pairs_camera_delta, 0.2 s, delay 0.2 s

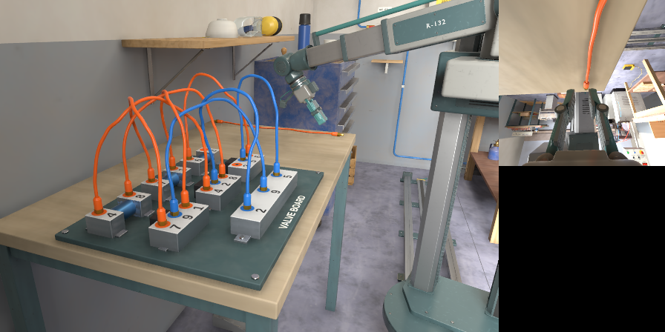R 255 -167 1331, 55 83 6, 38 -31 87, 24. Base. Camera 355, 0 -94 -34

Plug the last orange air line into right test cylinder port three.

position x=+8 y=-2 z=+9 rotation rx=-0.6 ry=+2.4 rz=-1.4
